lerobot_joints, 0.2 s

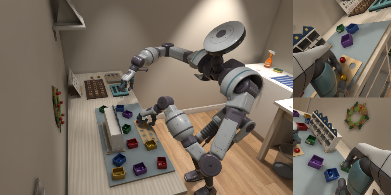R joints 95 81 -67 122 77 -46 13, 659 -330 153, 12 7 -99, 85 50 14, 18, tips 24 32 133, 25 85 135, 9 55 92. L joints 65 26 -51 128 26 -91 36, 584 -47 26, 2 -1 -100, -87 49 -3, 17, tips 24 -32 133, 26 -84 135, 9 -55 93. Torso joints 385. Base. Camera 972 1013 909, -29 -81 -51, -95 31 5
{"right_j1.pos": 95.4, "right_j2.pos": 81.2, "right_j3.pos": -66.5, "right_j4.pos": 122.1, "right_j5.pos": 76.5, "right_j6.pos": -46.1, "right_j7.pos": 13.2, "right_grip.pos": 15, "right_thumb_x.pos": 23.9, "right_thumb_y.pos": 31.6, "right_thumb_z.pos": 133.5, "right_index_x.pos": 25.3, "right_index_y.pos": 84.9, "right_index_z.pos": 135.4, "right_middle_x.pos": 8.7, "right_middle_y.pos": 54.7, "right_middle_z.pos": 92.4, "left_j1.pos": 65.2, "left_j2.pos": 25.9, "left_j3.pos": -50.7, "left_j4.pos": 128.2, "left_j5.pos": 25.9, "left_j6.pos": -91.3, "left_j7.pos": 36.1, "left_grip.pos": 15, "left_thumb_x.pos": 23.8, "left_thumb_y.pos": -31.7, "left_thumb_z.pos": 133.4, "left_index_x.pos": 25.6, "left_index_y.pos": -84.4, "left_index_z.pos": 134.8, "left_middle_x.pos": 8.8, "left_middle_y.pos": -54.7, "left_middle_z.pos": 92.5, "t1.pos": 385.4, "forward.pos": 0.0, "left.pos": 0.0, "turn_left.pos": 0.0}

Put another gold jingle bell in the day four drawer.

{"right_j1.pos": 95.4, "right_j2.pos": 81.2, "right_j3.pos": -66.5, "right_j4.pos": 122.1, "right_j5.pos": 76.5, "right_j6.pos": -46.1, "right_j7.pos": 13.3, "right_grip.pos": 15, "right_thumb_x.pos": 23.9, "right_thumb_y.pos": 31.8, "right_thumb_z.pos": 133.4, "right_index_x.pos": 25.9, "right_index_y.pos": 84.6, "right_index_z.pos": 134.7, "right_middle_x.pos": 8.7, "right_middle_y.pos": 54.7, "right_middle_z.pos": 92.5, "left_j1.pos": 64.7, "left_j2.pos": 26.1, "left_j3.pos": -50.9, "left_j4.pos": 127.9, "left_j5.pos": 25.6, "left_j6.pos": -90.5, "left_j7.pos": 36.0, "left_grip.pos": 10, "left_thumb_x.pos": 23.8, "left_thumb_y.pos": -36.7, "left_thumb_z.pos": 133.4, "left_index_x.pos": 25.6, "left_index_y.pos": -80.4, "left_index_z.pos": 135.8, "left_middle_x.pos": 8.8, "left_middle_y.pos": -54.8, "left_middle_z.pos": 92.1, "t1.pos": 385.3, "forward.pos": 0.0, "left.pos": 0.0, "turn_left.pos": 0.0}
